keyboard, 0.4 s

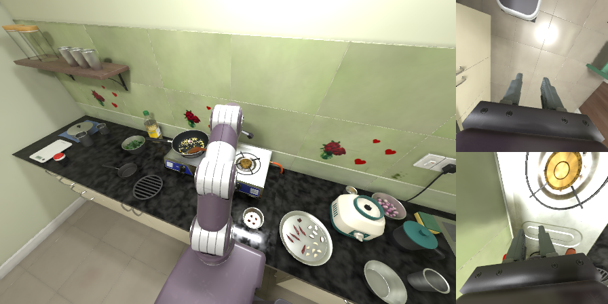R 28 609 675, -4 93 36, -16 35 -92, 28. L -498 662 -125, -7 100 2, -26 0 -97, 39. Base. Head -69 46. Camera 867, 0 72 70, 100 0 0

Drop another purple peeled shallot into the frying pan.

R> d84 f20 s27 k2 e3
